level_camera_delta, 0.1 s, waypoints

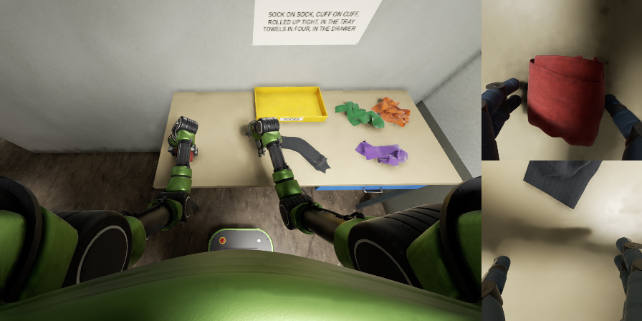R 73 796 506, 0 100 0, 51 0 -86, 126, tips 0 -75 145, 12 74 147, -12 74 147. L -303 828 462, -1 100 0, -100 -1 -8, 102, tips 0 60 146, 12 -59 146, -12 -59 147. Base. Head 0 63. Camera 1674, 0 89 45, 100 0 0

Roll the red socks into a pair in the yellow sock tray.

R499500500t500500500i500500500m500500500 L499499500500500500479t500489500i500513500m500512500 B500500500 E500500
